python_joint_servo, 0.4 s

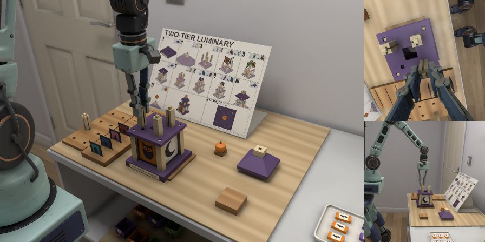R joints -15 16 -9 118 4 45 -86, 433 50 998, 0 0 -100, -100 0 0, 17. Torso joints 388. Base. Camera -156 -507 1447, 69 50 -53, 57 -82 -3
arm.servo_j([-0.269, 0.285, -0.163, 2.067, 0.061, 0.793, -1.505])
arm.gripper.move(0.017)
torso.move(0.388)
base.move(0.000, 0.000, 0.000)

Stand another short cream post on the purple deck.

arm.servo_j([-0.264, 0.305, -0.159, 2.081, 0.067, 0.760, -1.510])
arm.gripper.move(0.008)
